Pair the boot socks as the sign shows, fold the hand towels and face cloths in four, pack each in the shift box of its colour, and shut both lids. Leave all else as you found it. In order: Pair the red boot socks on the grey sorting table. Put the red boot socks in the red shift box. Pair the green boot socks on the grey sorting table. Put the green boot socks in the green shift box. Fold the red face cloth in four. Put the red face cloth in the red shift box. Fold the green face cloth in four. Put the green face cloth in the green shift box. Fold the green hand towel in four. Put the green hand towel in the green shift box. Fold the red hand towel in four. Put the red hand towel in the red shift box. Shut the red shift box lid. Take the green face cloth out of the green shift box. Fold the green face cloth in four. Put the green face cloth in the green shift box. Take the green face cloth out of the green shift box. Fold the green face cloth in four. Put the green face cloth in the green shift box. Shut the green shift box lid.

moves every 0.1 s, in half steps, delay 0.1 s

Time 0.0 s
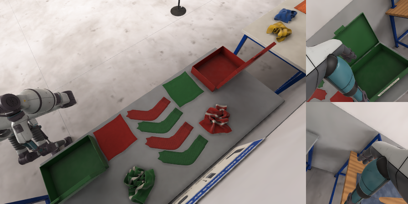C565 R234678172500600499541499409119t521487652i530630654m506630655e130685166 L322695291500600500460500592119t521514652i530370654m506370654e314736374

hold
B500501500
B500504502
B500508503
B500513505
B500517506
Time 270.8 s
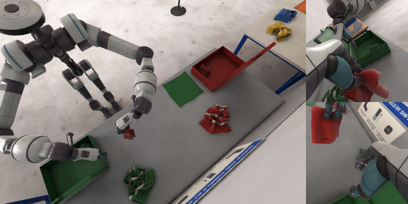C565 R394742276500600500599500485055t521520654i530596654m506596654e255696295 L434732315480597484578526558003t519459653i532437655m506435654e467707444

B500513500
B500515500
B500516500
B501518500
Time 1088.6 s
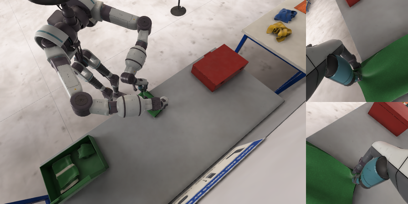C565 R495781373487599493572514568000t521550652i530569656m505559651e381684337 L454781414491599489421486440000t522449653i531432655m506438653e465695509

R504498503505500495500t500473501i499525498m499534504 L503498504505500495500t499530501i498478500m500473502
R502500502504500497500t500475501i499522498m501523500 L501500504505498495500i499479500m501483500e500490488
R504500503504500497500t500490500i500514498 L504500503505500495500t500510500i499489500m501491500
R504500503505500495500i500508499m501503500 L504500503505500495500t500501500i500496500
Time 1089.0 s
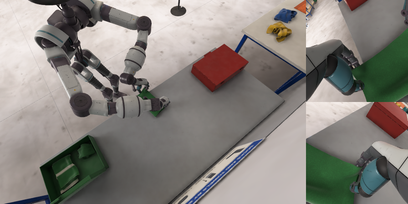C565 R496780374490599496572510569051t521523653i529595653m506594654e380685337 L455781415495600492421491440048t521478654i530407655m506410654e465693507

R504500503505500495500t500501500 L504500503
R504500503505500495500i500501500 L504500503503500496500i500501500
R503500504i500497501m500499500 L503500504505500495500
R503498504503500496500i500494501m500499500 L503500504505500495500
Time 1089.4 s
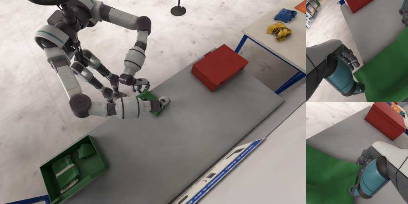C565 R496780375494600499572505569052t522523653i530599653m506593655e379687336 L456781416498600494421495440049t521476654i530407655m506407655e465693506

R505498505505500495500i500494501 L504498503503500494500
R504500503505500495500e494502497 L504498503503500494500
R504500503505500495500 L504500503505500495500
R504500503504500497500 L504500503505500495500
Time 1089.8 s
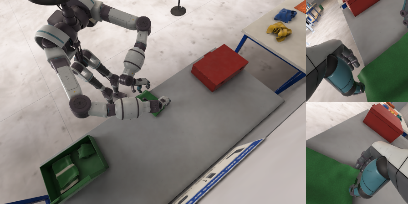C565 R498780376498600502572500569048t522523653i530593654m506592655e378688336 L457781417502600497420500439049t521476654i530408655m506407655e465692504

R504502503504500497500 L504500503504500497500
R504500503505502495500 L503500504503500496500
R504500503505502495500 L503500504503500494500
R504498503505500495500 L503500504505500495500
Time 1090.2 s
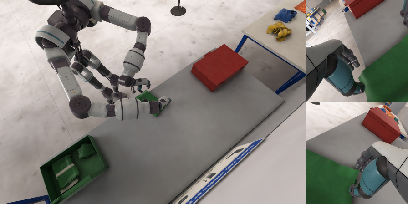C565 R498780376500600505573496568048t522523653i530592654m506592655e377690336 L458781417505600499420504440049t521476654i530408655m506407655e464691503

R504498503 L504498503505500495500
R502496502502500498500 L504494503
R505488505 L504488503
R505480505 L505480505
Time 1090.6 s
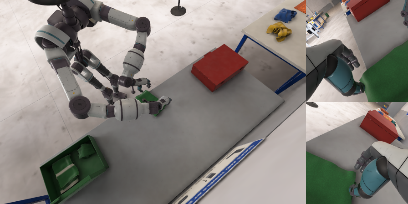C565 R499779377502600507573493568048t522523653i530592654m506592655e376691335 L459780418508600502421508440049t521476654i530408655m506407655e464691502

R505472507 L505474505e505480507
R503464504 L503464504e507474507
R504458503 L503456504e507472507
R502452502 L502454502e507474507
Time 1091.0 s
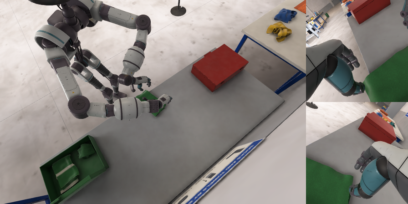C565 R500773378503600507573493568048t522523653i530592654m506592655e376687335 L459773419508600501421507440049t521476654i530408655m506407655e466686504

R502450502 L500452500e505468505
R500456500 L500456500e504456499
R500464500 L500462500e501444492
R500482500 L498480500e501462492
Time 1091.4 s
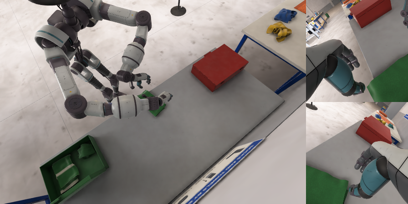C565 R500762379502600507573493568048t522523653i530592654m506592655e375682334 L460763419508600502421508440049t521476654i530408655m506407655e466677504

L500492498e501484496
hold
hold
R500498500
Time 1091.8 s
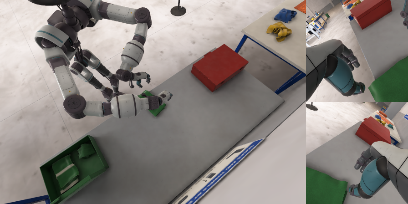C565 R501761378503600507573493568048t522523653i530592654m506592655e375682333 L460762419508600502421507440049t521476654i530408655m506407655e467675503

hold
hold
R498500500
hold
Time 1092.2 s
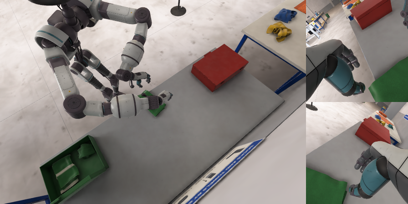C565 R500761378502600507573493568048t522523653i530592654m506592655e375682333 L460762419508600502421507440049t521476654i530408655m506407655e467675503

hold
hold
R498492500500502498500t500496500i500504500m500504500 L509494509500508500500
R494484497501506496500 L519486521502516498500
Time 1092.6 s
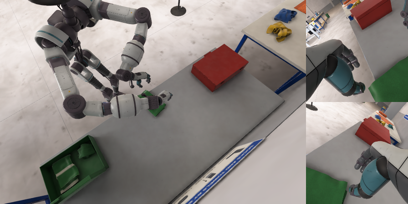C565 R500761378503600507573493568049t522523653i530593654m506593655e374682333 L460762420508600502419508442049t521476654i530408655m506407655e467674504

R491474495501510496500 L532478532502522498500
R486470496501512496500e472474484 L535476539502528498500
R484468496503514494500e468472484 L541472542502532498500
R484468496503514494500 L539474541502532498500
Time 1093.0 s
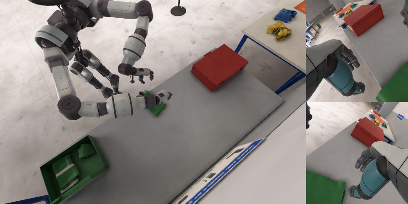C565 R498755377507599508578490561056t521520653i530596654m506596655e368677330 L468757427510599502409510459049t521476654i530408655m506407655e470666517

R485474494501514494500 L537476537503532496500
R482480496501512494500 L535482537503532496500e507460568
R482482496503512494500 L538482533502530498500
R482484498503514494500 L536484531502530498500
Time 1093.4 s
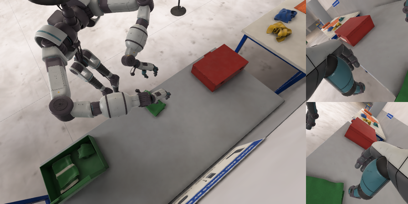C565 R494750376512599508583485553056t521520653i530596654m506596655e361673326 L476752435512599501402512482049t521476654i530408655m506407655e471657531

R482488498503516494500 L535490529502532498500
R480494501501516492500 L533496528500532498500e497478568
R475502503502518488500 L529500526500528498500
R473502507502520486500 L527498522498526498500
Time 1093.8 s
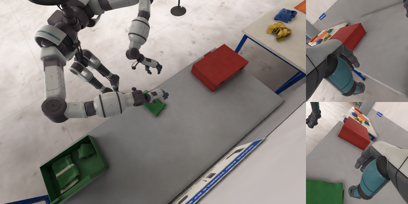C565 R490748376520598507588479542056t521520653i530596654m506596655e354670324 L483751441514599500401514505049t521476654i530408655m506407655e471652545

R468504512502520486500 L524502519498526500500
R469502518502520486500 L524500517498524500500
R469504518502520486500 L524500517498522500500e493492552
R463506519502520486500 L524500517500524500500e491490549
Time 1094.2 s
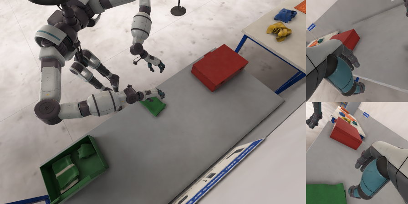C565 R484749380530595505591469528056t521520653i530596654m506596655e344674321 L488751445514599496404515522049t521476654i530408655m506407655e470651556

R456504525502522484500 L526500520500528500500e489492555
R452502530500524482500 L527500522498530500500e486494559
R447506533500526482500 L527502522498530500500
R448506540501526480500 L527500522498530500500
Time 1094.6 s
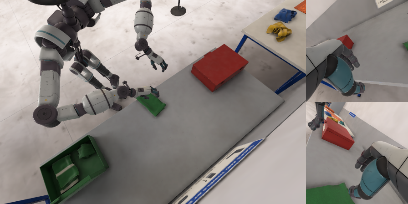C565 R474749385542591500590458512056t521520653i530596654m506596655e332687321 L493751449514599493411515543049t521476654i530408655m506407655e467650568

R448510542501528480500 L526500520498532500500
R448510542502528482500 L524500517498532500500e486494549
R450510542502526482500 L522500517498532500500e486500545
R452512542500526482500 L520500517498532500500e486512547
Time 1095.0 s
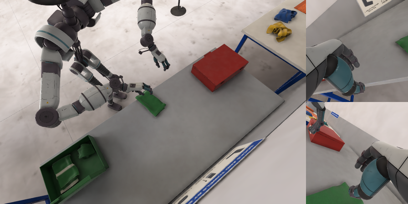C565 R464750394554584493584446493056t521520653i530596654m506596655e327698322 L498751453513599490424516563049t521476654i530408655m506407655e464649578

R456510541498526482500 L520498515498532500500e487506537
R459514539496526481500 L521502513500530500500e491500523
R461520537490524481500 L517504512500530500500e491494519
R463526537486522480500 L517502510500530502500e492486513
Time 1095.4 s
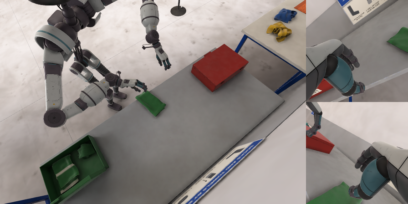C565 R455751402563575481572434480056t521520653i530596654m506596655e330710326 L502751455511599487441517579049t521476654i530408655m506407655e462649584

R463532537485522480500 L515502510500530502500e496478497
R463540539485522480500 L513504510500528502500e498458484
R465544538485522480500 L511504508500530502500e501424450
R472540531488520484500 L516498502500522500500e501448462
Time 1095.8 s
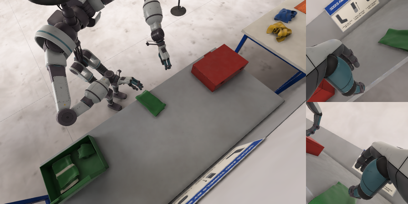C565 R447757409570562465557421477056t521520653i530596654m506596655e335727335 L505752457507599484460517590049t521476654i530408655m506407655e461640580

R479532521491514489500 L514498498500514498500e503526508
R486526516493510493500 L505502505500512502500e500578548
R488524517493510495500 L502504512500512502500e498578546
R490520517493510493500 L505498509500512502500e496550532
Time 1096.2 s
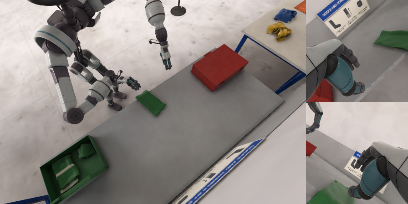C565 R443762412571554456549416476056t521520653i530596654m506596655e338737341 L507752458506598484468517593049t521476654i530408655m506407655e461650586

R485526518493510491500e502544533 L502500502500514502500
R479540523492514485500e485572554 L506502501500522500500
R472554533488518480500e467598578 L510504503500528500500
R468562540486520480500e457604593 L511504508500530500500
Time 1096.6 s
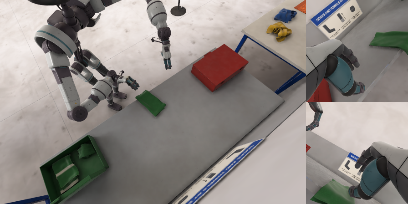C565 R439770417572544446538410476056t521520653i530596654m506596655e335751352 L508752459503599484483517597049t521476654i530408655m506407655e461663590

R468562540486520480500e457594597 L509500505498528500500
R471558535488520482500e462578592 L506502501498526502500
R476550527490516485500e467562580 L504502501500522502500
R485538520491512489500e476544561 L504502499500516500500
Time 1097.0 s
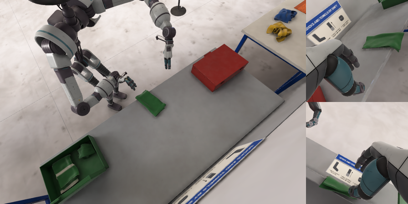C565 R433781424568530433522404480056t521520653i530596654m506596655e326768371 L510752460499598482501518598049t521476654i530408655m506407655e461672589

R490526515495508491500e484528542 L504502499500510500500
R495512507e493512521
Re497504506 L500500500500502500500
hold
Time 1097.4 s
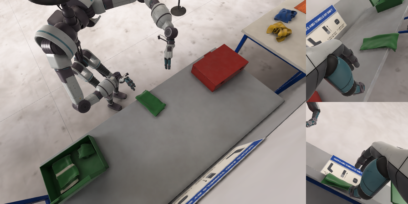C565 R431784426567525430517403481056t521520653i530596654m506596655e324772377 L510752459499598482506518598049t521476654i530408655m506407655e461674588

hold
hold
hold
R502500500
hold
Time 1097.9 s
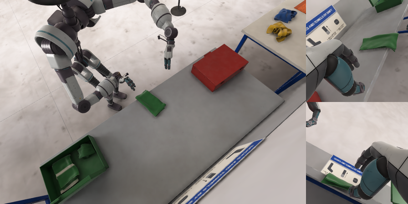C565 R431784426567526430517403481056t521520653i530596654m506596655e324772377 L510752459499598482506518598049t521476654i530408655m506407655e462674588

hold
R509506493498500500500e497502504
R518510488496500497500e493506509
R524516483495500495500e490510517
R529520482495500495500e487512522
